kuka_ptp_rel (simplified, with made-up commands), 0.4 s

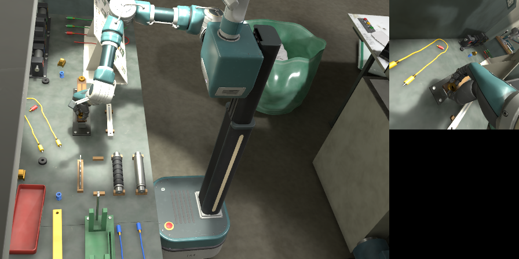R joints 94 7 -119 88 -107 91 -36, 546 -4 94, -1 0 -100, 49 -87 0, 18, tips 15 30 124, 24 63 125, 6 64 125, -10 42 56, -22 42 51. Torso joints 744. Base. Camera 574 1259 1389, -25 -65 -72, -97 18 18

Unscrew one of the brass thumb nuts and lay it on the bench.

PTP_REL {A1 3.78, A2 12.25, A3 -5.17, A4 14.94, A5 -21.76, A6 -25.39, A7 -30.64}
GRIP(3.6)
SET_thumb({thumb_x -1.4, thumb_y -0.2, thumb_z -0.1})
SET_torso({t1 1.5})
